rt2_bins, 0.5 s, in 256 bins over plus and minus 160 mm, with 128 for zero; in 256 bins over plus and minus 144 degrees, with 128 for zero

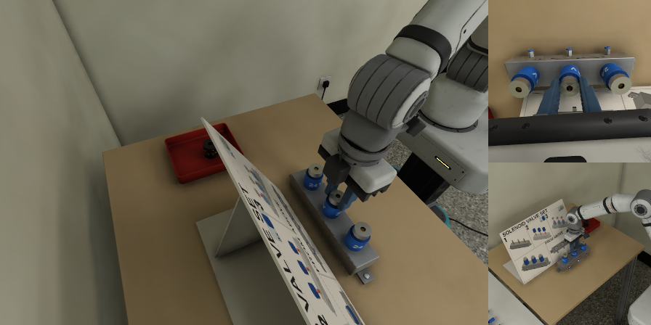R 579 139 92, -1 0 -100, -2 100 0, 27. Base. Camera 854 316 514, -28 -58 -76, -90 43 1

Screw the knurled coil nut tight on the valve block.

0 127 128 128 128 128 71 255 128 128 128
